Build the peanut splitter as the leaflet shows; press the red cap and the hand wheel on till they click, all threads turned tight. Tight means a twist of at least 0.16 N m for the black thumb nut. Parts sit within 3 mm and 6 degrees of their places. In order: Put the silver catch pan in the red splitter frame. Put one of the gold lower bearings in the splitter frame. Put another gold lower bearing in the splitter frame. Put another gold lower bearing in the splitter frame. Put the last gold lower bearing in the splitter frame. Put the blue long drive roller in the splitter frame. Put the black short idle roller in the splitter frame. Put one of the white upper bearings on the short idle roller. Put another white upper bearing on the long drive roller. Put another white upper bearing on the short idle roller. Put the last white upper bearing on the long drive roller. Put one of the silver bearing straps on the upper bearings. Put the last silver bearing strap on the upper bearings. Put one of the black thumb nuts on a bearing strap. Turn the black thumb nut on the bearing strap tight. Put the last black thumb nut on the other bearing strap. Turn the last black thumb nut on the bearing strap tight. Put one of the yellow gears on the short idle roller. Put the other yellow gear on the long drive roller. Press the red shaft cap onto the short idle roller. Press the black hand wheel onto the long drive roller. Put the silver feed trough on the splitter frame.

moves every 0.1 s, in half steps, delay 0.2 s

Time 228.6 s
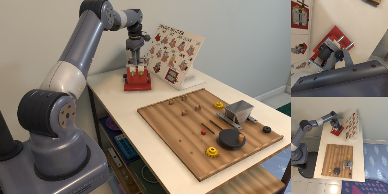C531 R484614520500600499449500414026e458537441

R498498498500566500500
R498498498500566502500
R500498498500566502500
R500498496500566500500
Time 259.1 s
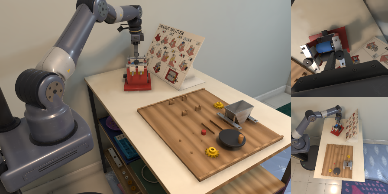C531 R483614546500600500502500600027e448536471

R500498496500600502500
R500498496500602502500
R500498496498604502500
R500498494498602502500
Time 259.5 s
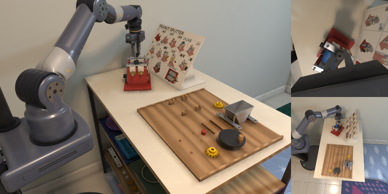C531 R483614547500600501571499571027e448536471

R498498494500602502500
R498498494498602502500
R496498494498602504500
R496498494500600504500
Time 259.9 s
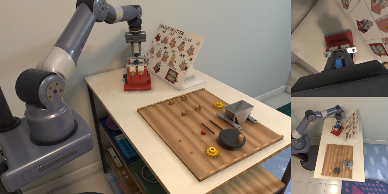C531 R483614547501600501600499500027e448536470

R496498494500602504500
R496498494500602504500
R494498494500602504500
R494498496500600504500
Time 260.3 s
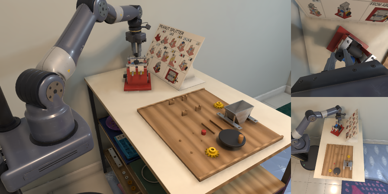C531 R484614547501600501571500430027e448536471

R494498496500602504500
R494498496500602504500
R494498498502602504500
R494498498502600502500
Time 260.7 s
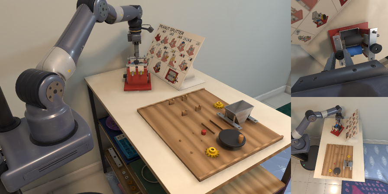C531 R484614546501600500501500400027e448536471

R494498498500602502500
R494498500502602502500
R494498500502600502500
R494498500502600502500
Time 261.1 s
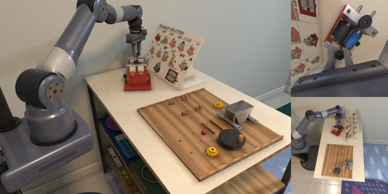C531 R484614546501600500431500428027e448536471

R494498502502602502500
R496498502502602502500
R496498502502578502500
R496498502502538502500
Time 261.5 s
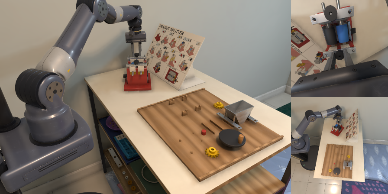C531 R483614546501600500400501497027e448536471

hold
hold
R498498502502498502510
R498498502502498502508
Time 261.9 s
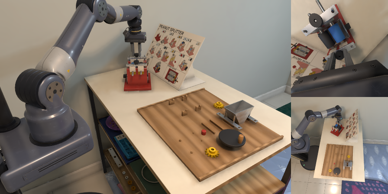C531 R483614546501600500403501523027e448536471

hold
hold
R498498496500494500500
R498498496500458500500
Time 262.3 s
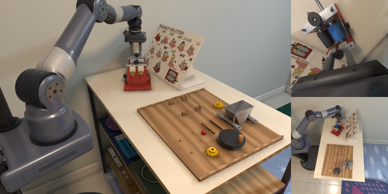C531 R483614547500600500403500522035e448536471

R500498498502418500500
R500498498502402500500
R500498496500398500500
R500496496500398498500
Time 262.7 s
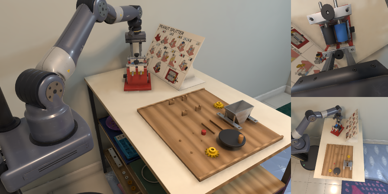C531 R483614547500600501402500481035e448536471

R500498498502398498500
R500498498502398500500
R500498496500398500500
R500498496500398498500
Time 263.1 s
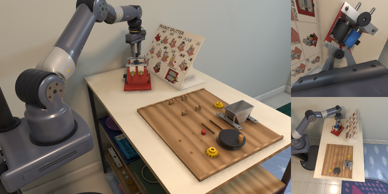C531 R483614546500600501444500417035e448536471

R498496498500400498500
R500496498500398500500
R500498496500398500500
R500498496502400500500
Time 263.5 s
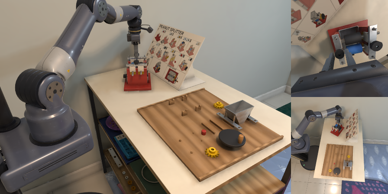C531 R483614546500600500518500402035e448536471

R498498496502398500500
R500498498500398498500
R500498498500398498500
R500498496500398500500
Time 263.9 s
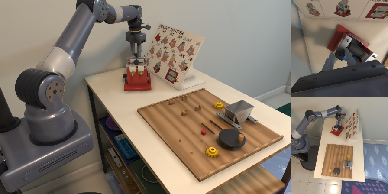C531 R483614546500600500582501442035e448536470

R500496496502398500500
R500496498502400498500
R500498498500400498500
R500498498500398500500
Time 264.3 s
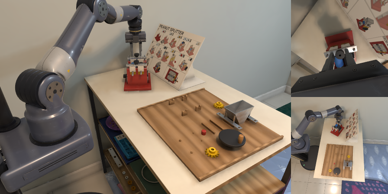C531 R483614546500600501599500516035e448536471

R500498496500398500500
R500498496502398498500
R498498496502398498500
R498498498500400500500
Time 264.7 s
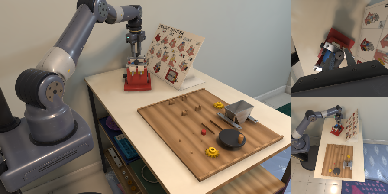C531 R483614546500600500559500581035e448536471

R500496498500406500465
R500498498502442500500
R500498496502480500500
hold
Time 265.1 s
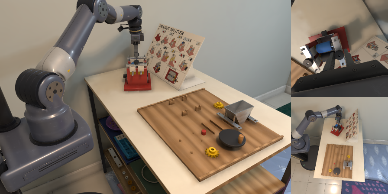C531 R483614546499600500492500600028e448536471

R500498498500508498500
R500498498500544500500
R500498498500582500500
R500498498500598500500
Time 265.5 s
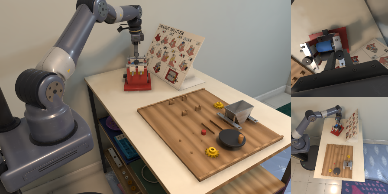C531 R483614546500600500495500600026e448536471

R500498498500602500500
R500498496500602500500
R500498496500600502500
R500498494500600502500
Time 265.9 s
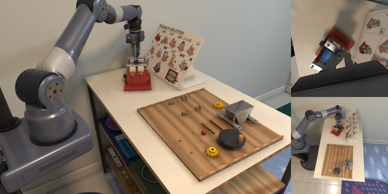C531 R483614547500600500564500577026e448536471

R498498494500602502500
R498498494500602502500
R498498494500602502500
R496498494500602504500
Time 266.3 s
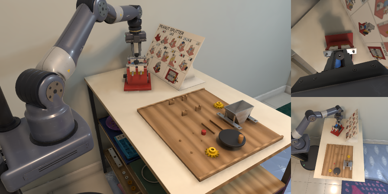C531 R483614547501600501599499510026e448536471

R496498494500602504500
R496498494500602504500
R494498494500602504500
R494498494500600504500
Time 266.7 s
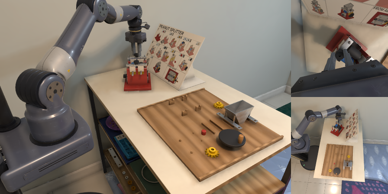C531 R484614547501600501578499437026e448536471

R494498496500600504500
R494498496500602504500
R492498496502602504500
R492498498502602504500
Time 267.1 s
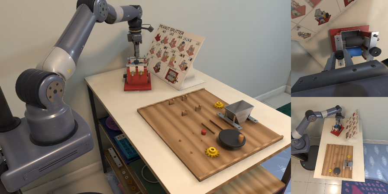C531 R484614546501600500512500401026e448536471

R492498498502600504500
R494498500502602502500
R494498500502602502500
R494498500502602502500
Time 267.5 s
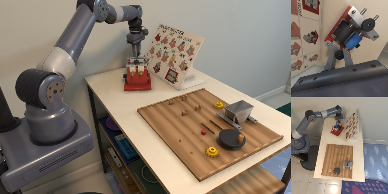C531 R484614546501600500438500421026e448536470

R494498502502600502500
R494498502502600502500
R496498502502594504500
R496498502502558502500
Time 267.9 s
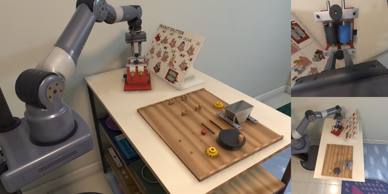C531 R484614546501600500401501487026e448536471

R496498502502522502500
hold
hold
R498498502502498502510
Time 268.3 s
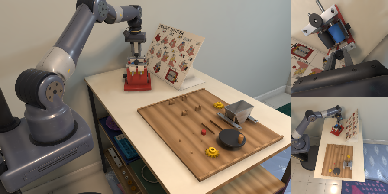C531 R483614546500600499403501524026e448536471

R498498502502498502509
hold
hold
R500498496502492500500
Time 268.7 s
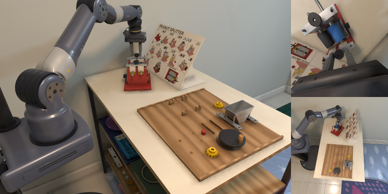C531 R483614546500600500403500523035e448536471

R500498496502456500500
R500498496500418500500
R500498498500402498500
R498498498502398498500
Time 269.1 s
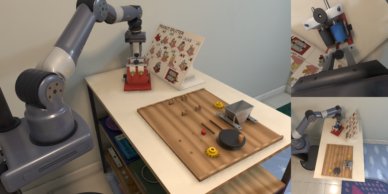C531 R483614546500600500400500500035e448536471

R498496496502398500500
R500496496500398500500
R500498498500398498500
R500498498500398498500
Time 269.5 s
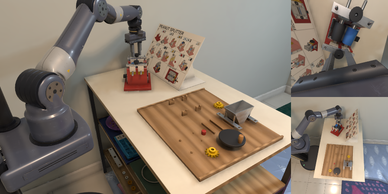C531 R483614546500600500428500430035e448536470

R500496496500398500500
R500498498502398500500
R500498498502398500500
R500498496500398498500
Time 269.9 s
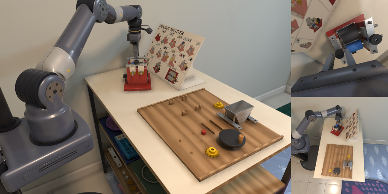C531 R483614546500600500498500400035e448536471

R500498496500398498500
R498498498500400500500
R500496498500398500500
R500498496502398500500
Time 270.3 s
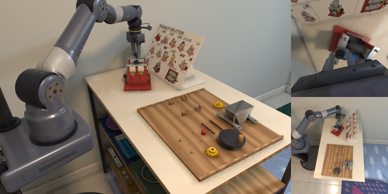C531 R483614546500600500569500427035e448536471

R500498496502400500500
R500496496500398498500
R500498498500398498500
R498498498500400500500
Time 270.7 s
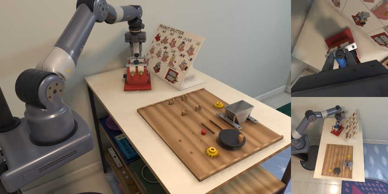C531 R483614546499600500600501497035e448536471

R500498496502398500500
R500498496502398498500
R500496496502398498500
R498496498500398498500
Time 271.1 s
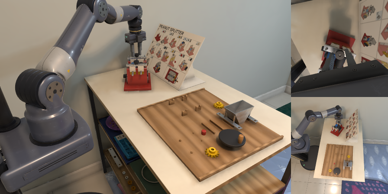C531 R483614546499600500573500568035e448536471

R500498498500400498500
R500498498500406500465
R500498496500442500500
R500498496502480500500
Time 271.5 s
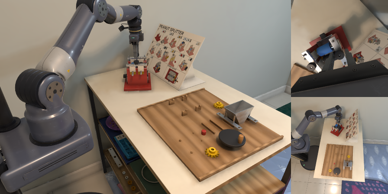C531 R483614546500600500505500600035e448536471

hold
R500498498500508500500
R500498498500544500500
R500498498502582500500
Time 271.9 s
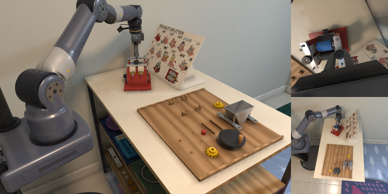C531 R483614546500600500489500599027e448536471

R500498498500600500500
R500498498500602502500
R500498496500600502500
R498498496500602500500
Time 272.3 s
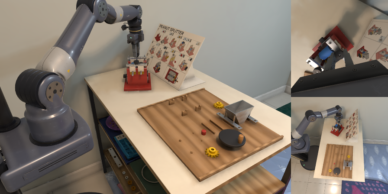C531 R483614546500600500548500588027e448536471

R498498496500602502500
R498498496500602502500
R498498496500602502500
R498498496500600502500
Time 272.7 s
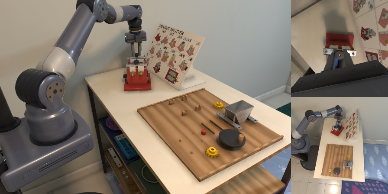C531 R483614547500600501596499529027e448536471

R496498496500602502500
R496498496500602504500
R496498496500602504500
R496498496500602504500
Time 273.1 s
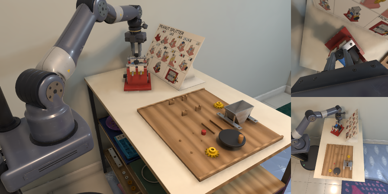C531 R484614547501600500589499454027e448536471

R494498496500602504500
R494498496500602504500
R494500496502602504500
R494500498502602502500
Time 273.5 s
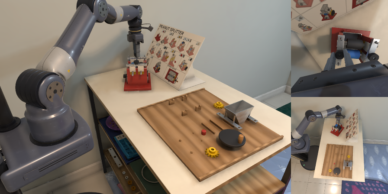C531 R484614546501600500530500405027e448536471

R494500498500602502500
R494500498500602502500
R494500498502602502500
R494500500502602502500
